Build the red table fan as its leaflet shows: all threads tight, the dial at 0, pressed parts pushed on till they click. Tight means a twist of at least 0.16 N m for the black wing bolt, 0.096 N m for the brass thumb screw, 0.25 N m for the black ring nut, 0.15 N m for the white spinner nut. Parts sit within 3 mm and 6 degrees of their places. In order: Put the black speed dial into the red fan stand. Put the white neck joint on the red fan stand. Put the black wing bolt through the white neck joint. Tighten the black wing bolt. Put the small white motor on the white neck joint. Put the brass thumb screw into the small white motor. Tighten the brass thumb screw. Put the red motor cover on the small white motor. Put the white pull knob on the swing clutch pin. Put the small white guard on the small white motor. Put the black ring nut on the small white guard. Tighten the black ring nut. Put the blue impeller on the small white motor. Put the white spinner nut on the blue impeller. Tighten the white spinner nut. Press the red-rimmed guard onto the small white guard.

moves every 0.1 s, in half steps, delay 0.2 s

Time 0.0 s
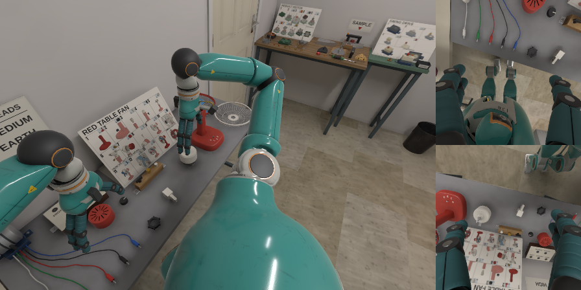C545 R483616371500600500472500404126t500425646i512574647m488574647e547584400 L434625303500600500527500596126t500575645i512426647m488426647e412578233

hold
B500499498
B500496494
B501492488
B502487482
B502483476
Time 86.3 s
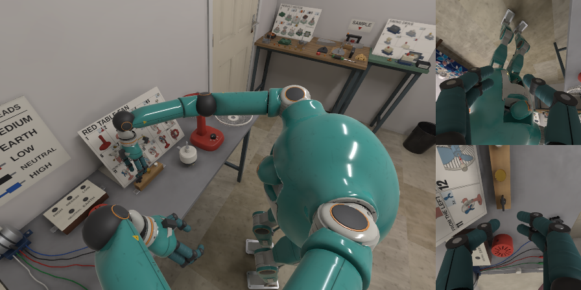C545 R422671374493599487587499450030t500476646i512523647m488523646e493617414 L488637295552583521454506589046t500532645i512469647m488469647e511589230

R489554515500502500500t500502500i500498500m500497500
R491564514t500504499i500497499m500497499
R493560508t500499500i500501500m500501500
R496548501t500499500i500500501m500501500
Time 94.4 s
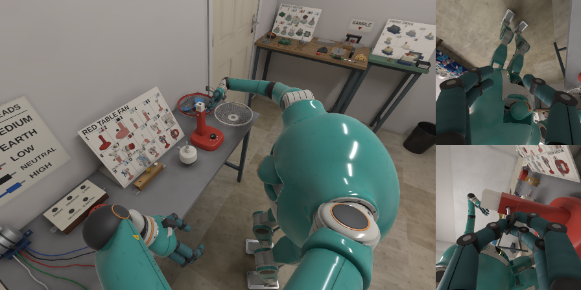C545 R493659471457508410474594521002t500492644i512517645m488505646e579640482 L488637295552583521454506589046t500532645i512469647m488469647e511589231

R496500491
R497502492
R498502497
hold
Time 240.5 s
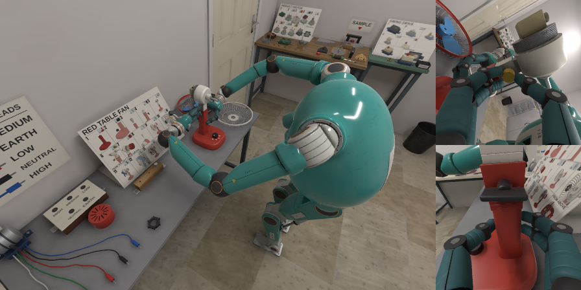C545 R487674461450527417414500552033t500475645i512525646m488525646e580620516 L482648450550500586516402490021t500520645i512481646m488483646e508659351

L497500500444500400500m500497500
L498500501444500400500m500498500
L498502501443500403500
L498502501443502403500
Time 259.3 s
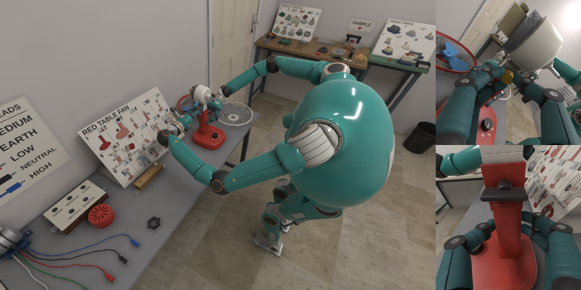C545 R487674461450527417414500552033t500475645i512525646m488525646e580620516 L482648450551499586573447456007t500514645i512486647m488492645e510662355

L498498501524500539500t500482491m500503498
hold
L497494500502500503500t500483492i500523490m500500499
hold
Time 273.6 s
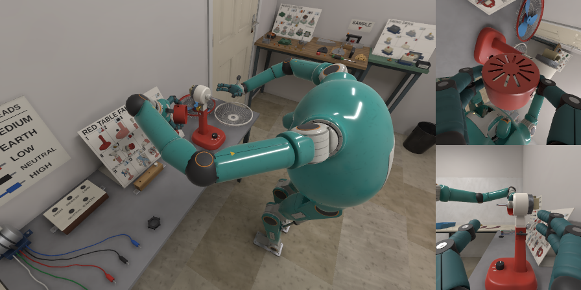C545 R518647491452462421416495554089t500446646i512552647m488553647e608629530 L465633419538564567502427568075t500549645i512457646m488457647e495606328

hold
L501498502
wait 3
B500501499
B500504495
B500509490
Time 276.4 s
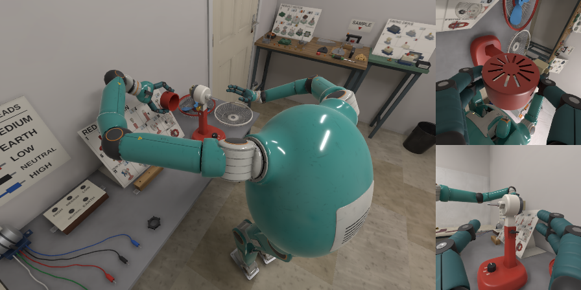C545 R528647484421462452450495586089t500446646i512552647m488553647e627629477 L449632444564564542533427560075t500549645i512457646m488457647e434606350

B500506493
hold
hold
hold
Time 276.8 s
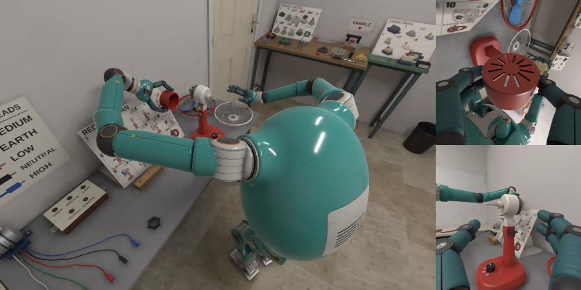C545 R529647484420462454452495587089t500446646i512552647m488553647e627629475 L448632446565564540535427559075t500549645i512457646m488457647e431606352

hold
hold
hold
hold
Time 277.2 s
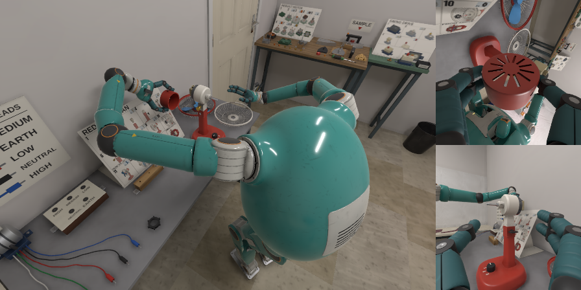C545 R529647484420462454452495587089t500446646i512552647m488553647e627629475 L448632446565564540535427559075t500549645i512457646m488457647e431606351

R483486497529496509500t500494500i500506500m500506500 L481476514504492502500
R468470494556492516500t500491500i500510500m500509500 L468456534508486507500
R461464494566488519500 L490466554506490505500
R464466494567488520500 L525492571501498502500
R462464493567488520500 L554512580497504500500
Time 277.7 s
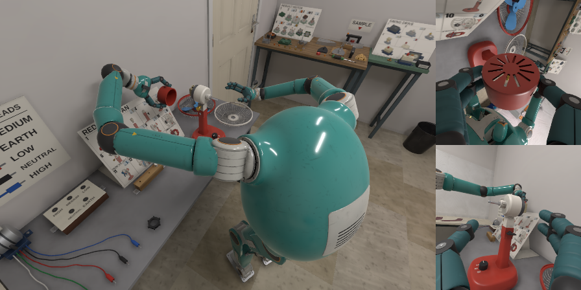C545 R525643483425470441450468580102t500440646i512559647m488559647e619626477 L444626451561564547533426558075t500549645i512457646m488457647e432604356

R462462493565486521500 L570522578496508498500
R461462491565484521500 L563526563498508497500
R458462491564482520500 L548522544498506497500
R457462489564480520500 L529514526
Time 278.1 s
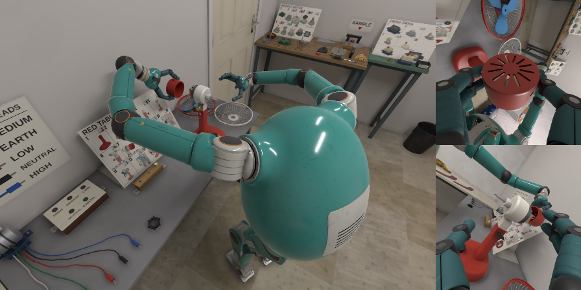C545 R517636481435494424452426547107t500437646i512562647m488561647e607617478 L457629468564564543535427558075t500549645i512457646m488457647e438607373

R457462489563478521500 L517506513500502500500
R460460490561478519500 L506502505500500500500
R462462488557478517500e444436484
R466468490549480513500
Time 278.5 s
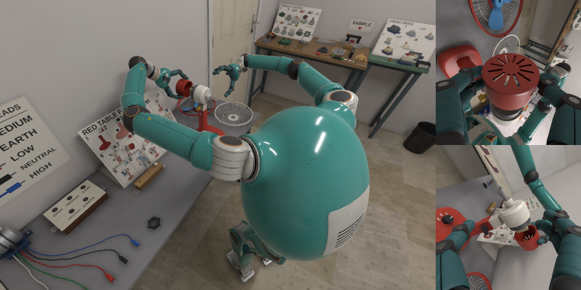C545 R508628479447524419461408498107t500437646i512562647m488561647e593605476 L463632473565564540536427558075t500549645i512457646m488457647e440608377

R471474491540482510500
R481482494528488507500
R490490497515494504500
R497496500
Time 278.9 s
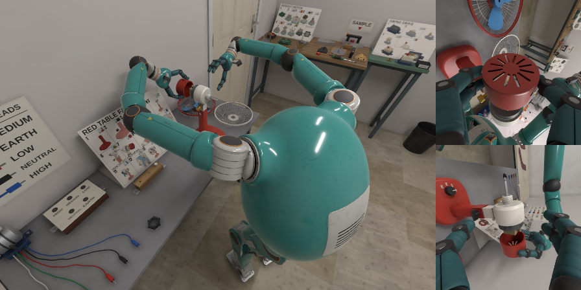C545 R501622477455547424473412461107t500437646i512562647m488561647e584595473 L463632473565564541535427559075t500549645i512457646m488457647e440608377

hold
R500500500500500500500
hold
L503500498
L515500489500504500500
L527500480500506500500
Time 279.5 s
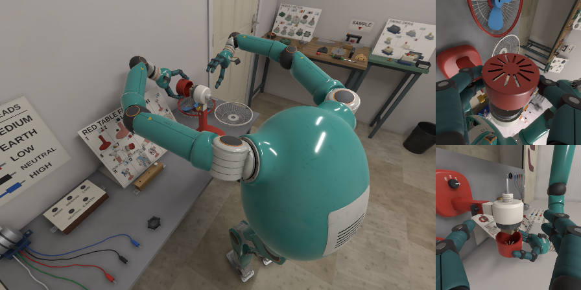C545 R500621477456550426474413457107t500437646i512562647m488561647e584594473 L463632472565564541535427559075t500549645i512457646m488457647e440608377

L535500477499506498500
L533500478499506498500
L519500486
hold
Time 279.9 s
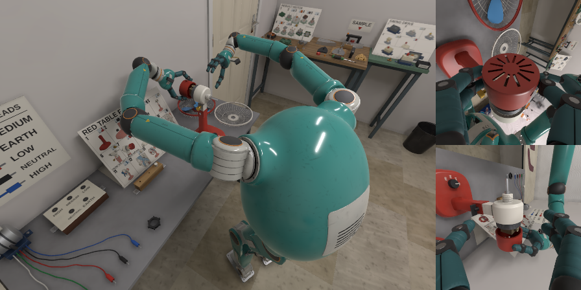C545 R500621477456550426474413457107t500437646i512562647m488561647e584594473 L469633468567564538537427558075t500549645i512457646m488457647e438609373

hold
hold
L503500500503500498500
L504500499
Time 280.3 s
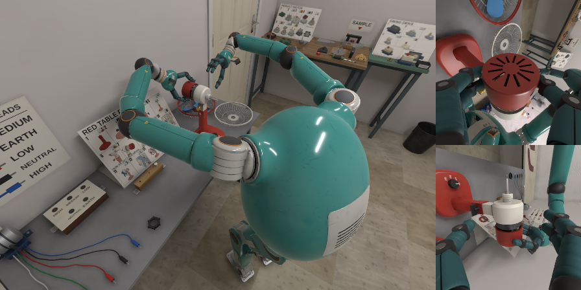C545 R500621477456550426474413457107t500437646i512562647m488561647e584594473 L470632467567564537538427557075t500549645i512457646m488457647e438609372

L506502498502500499500
L508500497
L506500495
L506500495
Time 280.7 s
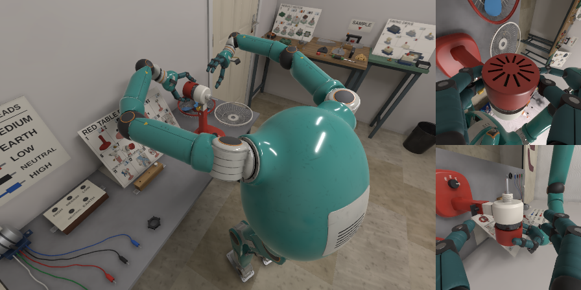C545 R500621477456550426474413457107t500437646i512562647m488561647e584594473 L472633467568562538537426556075t500549645i512457646m488457647e437609371

L505500496
hold
hold
R488512484t500503500i500497500m500498500 L503498498
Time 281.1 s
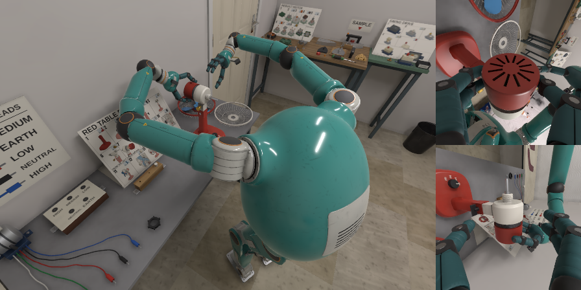C545 R500621477456550426474413457107t500437646i512562647m488561647e584594473 L473633466568562538537426556075t500549645i512457646m488457647e437610370

R476524468500502500500t500506501m500497501 L506498495
R472528461500504500500t500502500m500498500 L507500492498498501500
R473526463500504500500t500504501i500497501m500496501 L506500495
R473526463501504502500t500499499i500499500m500500499 L505500496
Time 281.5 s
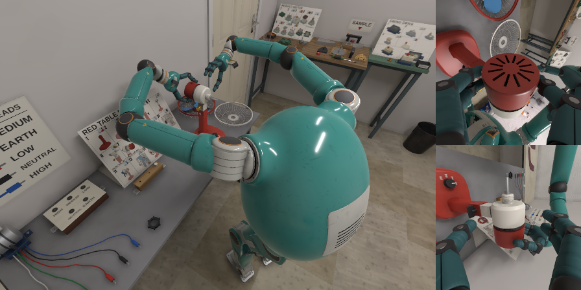C545 R496625471455550426474413457101t500441646i512560647m488559647e585595473 L474632465568563538537426557075t500549645i512457646m488457647e436609369

R474526465501504502500t500503500i500496500m500498500 L502500499
R477522469t500498499i500501499m500502499
R484518475500502500500m500501500
R489514481i500502500
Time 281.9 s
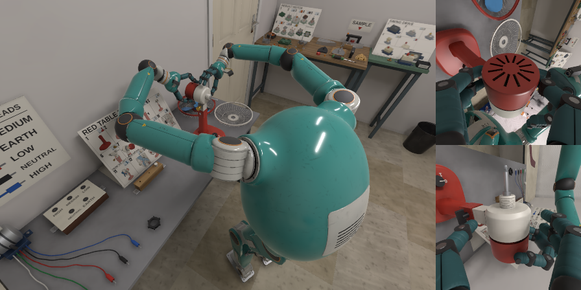C545 R490631464453550427473413457098t500442646i512557647m488558647e585597473 L474632465568563538537426557075t500549645i512457646m488457647e436609369

R492510489
hold
hold
Rt500505500i500496500m500496500
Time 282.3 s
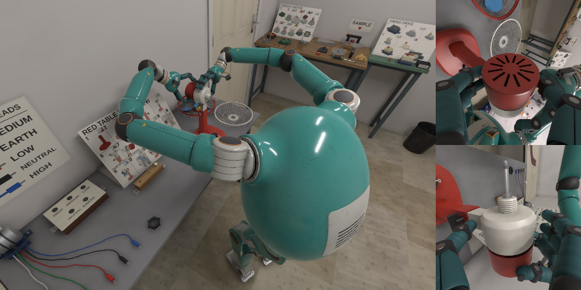C545 R488633461453550428473413458102t500440645i512559647m488559647e584598473 L474632465568563538537426557075t500549645i512457646m488457647e436609369

Rt500513500i500488500m500488500
hold
Ri500488500m500488500
Rt500504500i500495500m500490500
Rt500492500i500499500m500500499
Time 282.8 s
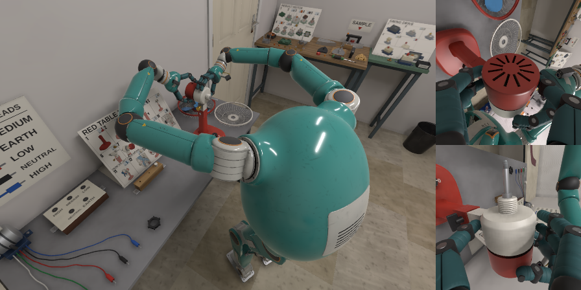C545 R488633461453550428473413458079t500451645i512548647m488548647e584598473 L474632465568563538537426557075t500549645i512457646m488457647e436609369

Rt500505501i500492500m500493500
Rt500519499i500482498m500482498
Rt500531496i500474497m500475497
R500502500m500476497
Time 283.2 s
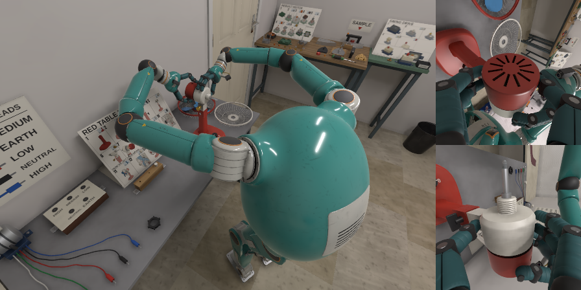C545 R488633461452550428473413458078t500451646i512546647m488546646e584598473 L474632465568563538537426557075t500549645i512457646m488457647e436609369

Rt500533493i500470495m500471495
hold
Rt500532494
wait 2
L503500500500502500500
L506500498
R498500501 L508498497
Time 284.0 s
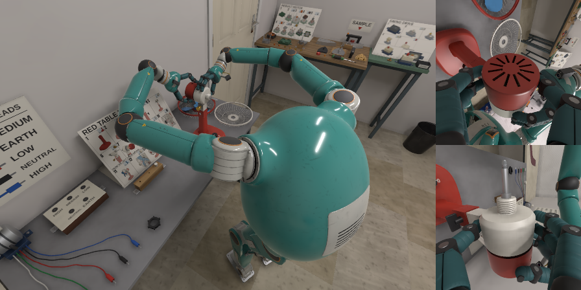C545 R488633460452550428473413458074t500453646i512545646m488545646e584598473 L475633465568563538537426557075t500549645i512457646m488457647e436609369

R495500504 L506500495
R494500505 L509500496
R492500506t500531494i500471495 L512500493500502500500
R490500507 L514500492
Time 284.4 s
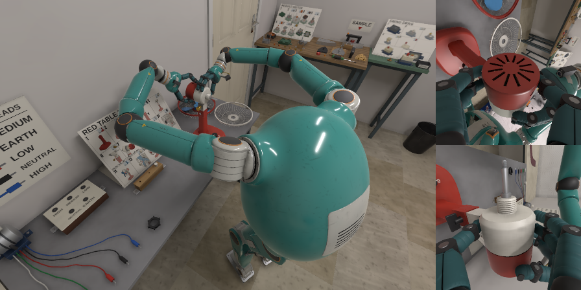C545 R488633460453550427473413458074t500453646i512545646m488545646e584598473 L475632464567563538537426557075t500549645i512457646m488457647e436609368

R488500511 L517500493
R487500512i500472496m500472496 L520500490e498494494
R484500512 L522500489
hold
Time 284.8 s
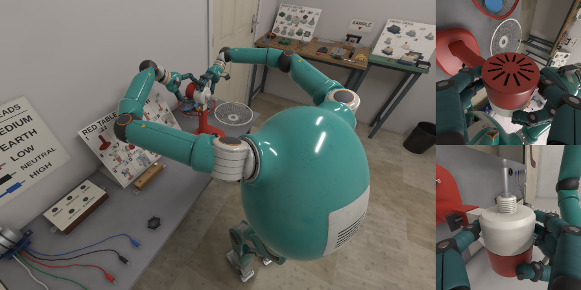C545 R488633461454550426474413457074t500453645i512545646m488545646e582598472 L475633464567563539537426557075t500549645i512457646m488458647e435608367

R488500511
R492500509 L518498497
R496500505 L512498499
R501500502t500530495m500473496 L507498502
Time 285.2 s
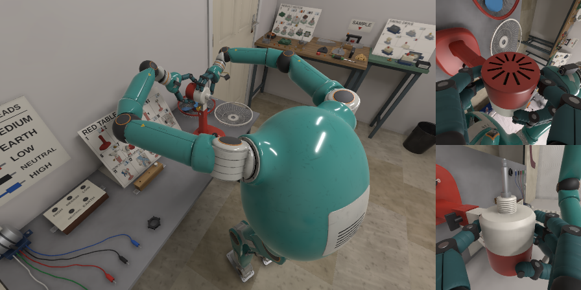C545 R487633461454550426474413457074t500453645i512545646m488545646e582598472 L475633463567563539537426556075t500549645i512457646m488458647e435608367

R503500500 L501498504
R504500499 L498500504
hold
R503500498 L495498504
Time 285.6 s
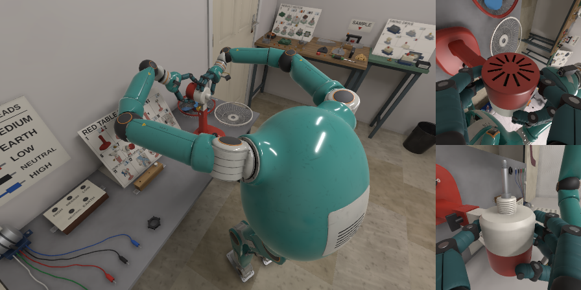C545 R488633461452550428474413458074t500453645i512545646m488545646e584598473 L475633464568563537538426556075t500549645i512457646m488458647e436609369

R505500496
L495500504
hold
hold
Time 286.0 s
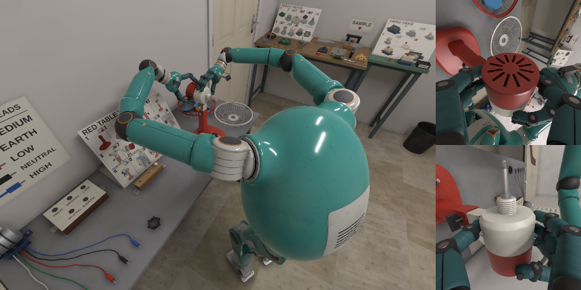C545 R488633460452550428473413458074t500453645i512545646m488545646e585598473 L475633464568563537538426556075t500549645i512457646m488457647e436608369

R502500499 L497500502
R500500500 L498500501
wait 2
Rt500523497i500479498m500479498 Lt500478498i500518498m500517498
Rt500508500i500493500m500493500 Lt500493500i500506500m500506500
Rt500499500i500501500m500501500 Lt500501500i500499500m500499500
Rt500498500i500502500m500502500 Lt500502500i500498500m500498500
Rt500497500i500503500m500503500 Lt500503500i500497500m500497500
Rt500496500i500504500m500504500 L500500500t500504500i500496500m500496500
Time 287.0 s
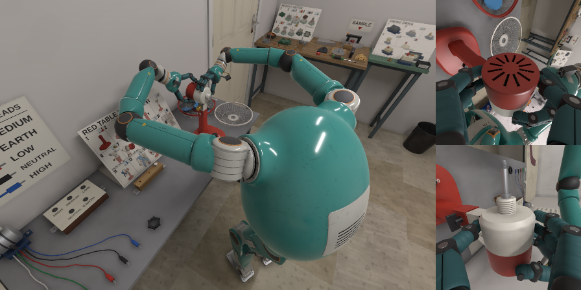C545 R488633460453550428473413458080t500450645i512547647m488547646e584598473 L475632464568563537538426556080t500552645i512454646m488455647e436608369

Rt500489500i500512500m500513500 Lt500511500i500487500m500486500
Rt500491500m500511500 Lt500507500m500488500
L500500500t500504500i500492500
hold
Ri500501500
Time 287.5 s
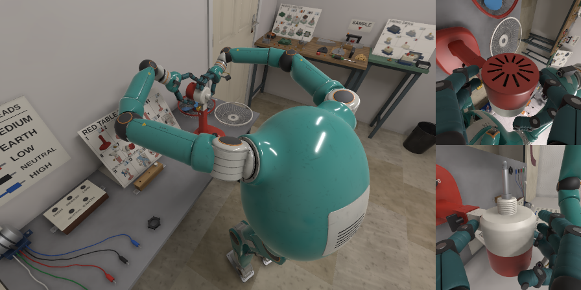C545 R488633460453550428473414458100t500441646i512558647m488558647e585598473 L475632464568563537538426556100t500560645i512443647m488443647e436608369

hold
hold
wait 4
R516484525 L477478485
R535470551498500501500 L453458470501502502500
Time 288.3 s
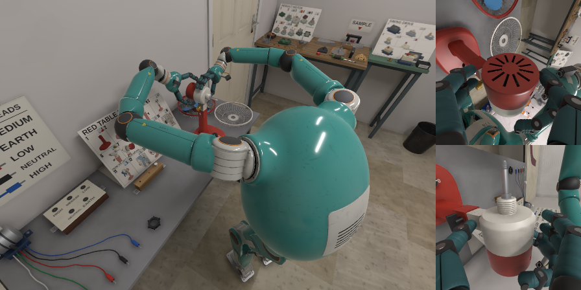C545 R488633461452550428473413458102t500440645i512559647m488559647e584598473 L475632464568563537538426556100t500560645i512443647m488442647e436608369

R550472555494500505500 L445456459500506507500
R562488547488502511500 L446470447497512512500
R578510539480504520500 L446490430497520522500
R596534529472506526500t500505500i500496500m500496500e607554523 L447512415498530534500
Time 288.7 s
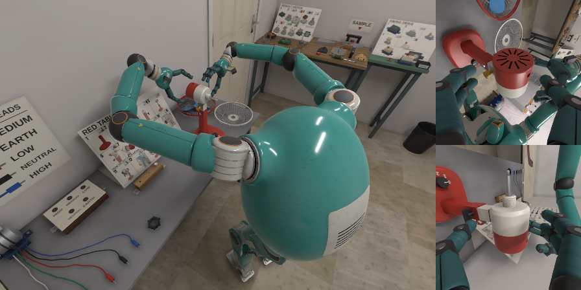C545 R498628471450545426477411462102t500440645i512559647m488559647e592598476 L464624455566567534544429554100t500560645i512442647m488442647e434604363

R607550518467510529500i500495500m500495500e622566514 L452534404495536541500
R608552512467514529500t500505500i500495500m500495500 L454550397493538545500t500494500i500504500m500504500
R593546508472516526500t500501500i500498500m500498500 L455564399496538545500t500486500i500512500m500511500
R574540505477516519500t500509501i500492501m500492501 L455576402495538544500i500512500m500511500
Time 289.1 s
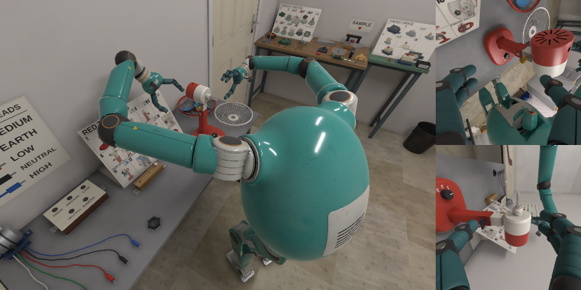C545 R523638476436512424497401487092t500445645i512555647m488554646e617612479 L451633432547587516578451538096t500557645i512444647m488444647e431600352

R547526503487512512500t500499500i500498500m500498500 L457582405494538542500i500512500m500511500e497490428
R527516503493506508500t500507500i500492500m500492500 L461586410494534539500i500512500m500511500
R511508502497502502500t500497500i500502500m500502500 L464590417496532535500t500497500i500512500m500512500
Rt500498500i500503500m500503500 L467588425496530532500t500495500i500512500m500512500
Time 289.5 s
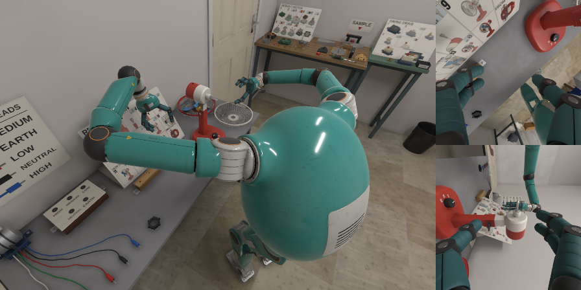C545 R533643477430499429505400496082t500449646i512549647m488549647e631619476 L441652411520598504597479515070t500546646i512460647m488458647e430598336

L474578437496524528500t500492500i500512500m500512500
L480564453498518521500t500489500i500510500m500512500
L486544468498510514500t500488500i500505500m500505500
L493524483499506508500t500488500i500504500m500505500
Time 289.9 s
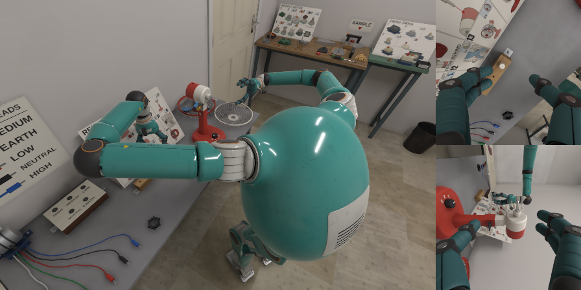C545 R533643477429499429505400496089t500446646i512553647m488552647e631619476 L436667399503600501600497499051t500538646i512471647m488470647e431598325

L497510492t500497499i500505499m500504499
Lt500489497i500511497m500512497
Lt500497500i500502500m500502500
Lt500490498i500505499m500505499
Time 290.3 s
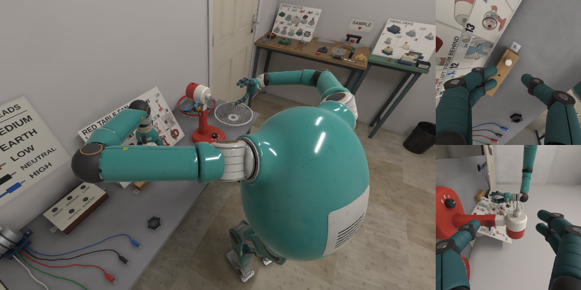C545 R533643477430499429505400496089t500446646i512553647m488553647e631619476 L435670397499600500600501497034t500528645i512478646m488477646e432598323

L501506502t500500501i500497501m500498501
L502532503i500500501m500501500
L504558505497500500500t500498500i500502500m500503500
L502564503t500500501i500500501m500500501
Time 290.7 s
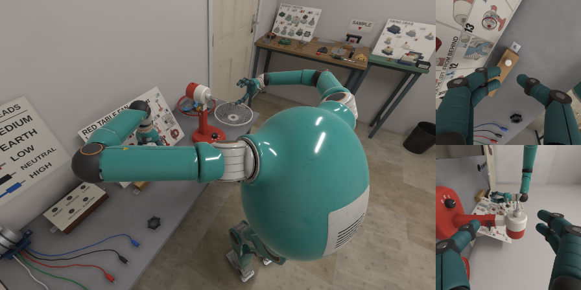C545 R533643477430499429505400496089t500446646i512553647m488553647e631619476 L435673397499600500600501497027t500523645i512479646m488479646e431599324

L501558502i500498501m500498501
L500546500
R502500499 L500530500i500498500
L502520499
